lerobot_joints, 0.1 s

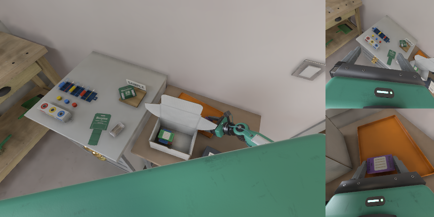R joints -12 45 -21 89 -77 20 -74, 478 -346 31, 65 50 -57, 61 -79 -1, 78. L joints -18 49 53 138 -108 87 13, 416 479 506, 76 -11 -64, -7 -99 9, 110. Torso joints 879. Base. Head -11 57. Camera 121 -13 836, 53 -11 -84, -20 -98 0
{"right_j1.pos": -12.1, "right_j2.pos": 45.0, "right_j3.pos": -21.4, "right_j4.pos": 89.0, "right_j5.pos": -77.4, "right_j6.pos": 20.0, "right_j7.pos": -73.6, "right_grip.pos": 71, "left_j1.pos": -18.0, "left_j2.pos": 48.9, "left_j3.pos": 52.8, "left_j4.pos": 138.0, "left_j5.pos": -108.1, "left_j6.pos": 86.6, "left_j7.pos": 13.4, "left_grip.pos": 100, "t1.pos": 879.2, "forward.pos": 0.0, "left.pos": 0.0, "turn_left.pos": 0.0, "pan.pos": -11.5, "tilt.pos": 57.4}

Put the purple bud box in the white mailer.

{"right_j1.pos": -17.2, "right_j2.pos": 48.3, "right_j3.pos": -17.6, "right_j4.pos": 94.3, "right_j5.pos": -74.0, "right_j6.pos": 22.2, "right_j7.pos": -75.8, "right_grip.pos": 69, "left_j1.pos": -18.0, "left_j2.pos": 48.8, "left_j3.pos": 52.9, "left_j4.pos": 138.1, "left_j5.pos": -108.1, "left_j6.pos": 86.6, "left_j7.pos": 13.3, "left_grip.pos": 100, "t1.pos": 879.2, "forward.pos": 0.0, "left.pos": 0.1, "turn_left.pos": 0.0, "pan.pos": -11.4, "tilt.pos": 57.3}
